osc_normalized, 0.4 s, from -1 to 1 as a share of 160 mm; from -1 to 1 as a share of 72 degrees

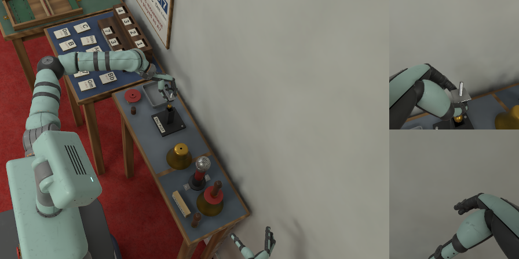R 542 -250 369, 20 93 -31, 98 -20 6, 81, tips 13 -10 103, 18 89 104, 3 90 105. L 544 361 174, 8 -71 -70, -99 -12 0, 8, tips 13 -23 104, 14 -50 105, 5 -38 52. Base. Camera 167 -432 1416, 28 44 -85, 92 -36 12

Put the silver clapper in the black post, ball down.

[0.000, 0.000, 0.000, 0.000, 0.000, 0.000, -1.00, 0.000, 0.000, 0.000, 0.000, 0.000, 0.000, 0.000, 0.000, 0.000, 0.008, -0.006, -0.059, -0.008, -0.016, 0.009, 1.00, 0.000, 0.000, 0.000, 0.000, 0.000, 0.000, 0.000, 0.000, 0.007, 0.000, 0.000, 0.000]
